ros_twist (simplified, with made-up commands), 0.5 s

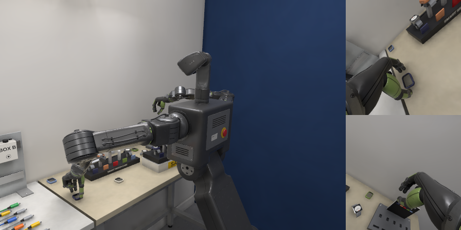R 538 -310 287, 37 0 -93, 93 0 37, 16, tips 15 31 125, 24 62 125, 6 62 125, -10 40 66, -22 39 59. L 441 356 28, 0 0 -100, -99 14 0, 60, tips 15 -9 124, 24 -84 125, 6 -85 125, -10 -40 66, -21 -39 60. Base. Camera -532 947 657, 58 -78 -23, -80 -60 3

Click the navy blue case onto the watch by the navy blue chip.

right_twist: {linear: {x: 0.000, y: 0.000, z: 0.000}, angular: {x: 0.00, y: 0.00, z: 0.00}}
right_gripper: {position: 0.016}
right_thumb: {thumb_x: 0.000, thumb_y: 0.000, thumb_z: 0.000}
right_index: {index_x: 0.000, index_y: 0.000, index_z: 0.000}
right_middle: {middle_x: 0.000, middle_y: 0.000, middle_z: 0.000}
right_ring: {ring_x: 0.000, ring_y: 0.000, ring_z: 0.000}
right_little: {little_x: 0.000, little_y: 0.000, little_z: 0.000}
left_twist: {linear: {x: -0.001, y: 0.000, z: -0.023}, angular: {x: 0.00, y: 0.00, z: 0.00}}
left_gripper: {position: 0.060}
left_thumb: {thumb_x: 0.000, thumb_y: 0.000, thumb_z: 0.000}
left_index: {index_x: 0.000, index_y: 0.000, index_z: 0.000}
left_middle: {middle_x: 0.000, middle_y: 0.000, middle_z: 0.000}
left_ring: {ring_x: 0.000, ring_y: 0.000, ring_z: 0.000}
left_little: {little_x: 0.000, little_y: 0.000, little_z: 0.000}
cmd_vel: {linear: {x: 0.000, y: 0.000}, angular: {z: 0.000}}
